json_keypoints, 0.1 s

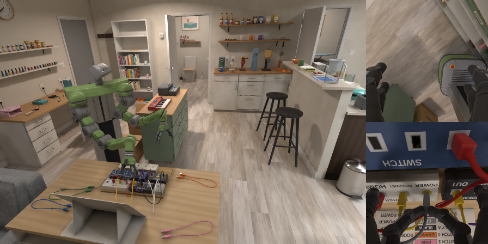R 670 -104 858, 36 -37 -86, 73 69 1, 126, tips 18 -83 142, 18 82 143, -18 7 143, -18 -11 144. L 362 386 853, 0 0 -100, 0 -100 0, 126, tips 18 74 147, 18 -74 147, -18 -74 147, -18 74 147. Base. Camera 1777 -419 1775, -73 53 -43, 60 80 -4
{"right": {"points": [627.3, -60.0, 961.0, 616.9, -154.3, 857.4, 723.1, -54.0, 858.4], "thumb": [18.2, -83.3, 142.5], "index": [18.4, 82.4, 142.9], "middle": [-18.4, 7.2, 143.1], "ring": [-18.4, -10.9, 144.5]}, "left": {"points": [362.1, 385.9, 973.3, 362.0, 312.8, 853.4, 362.1, 458.9, 853.2], "thumb": [18.4, 74.0, 146.6], "index": [18.4, -74.1, 146.5], "middle": [-18.4, -74.1, 146.5], "ring": [-18.4, 74.1, 146.5]}, "base": [0.0, 0.0, 0.000]}

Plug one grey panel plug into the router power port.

{"right": {"points": [628.2, -60.5, 953.3, 617.3, -154.6, 849.5, 723.3, -54.0, 850.0], "thumb": [18.1, -83.2, 142.6], "index": [18.4, 82.5, 142.8], "middle": [-18.4, -4.9, 137.5], "ring": [-18.4, 2.3, 138.8]}, "left": {"points": [362.8, 385.8, 973.0, 362.7, 312.8, 853.0, 362.8, 458.9, 853.0]}}
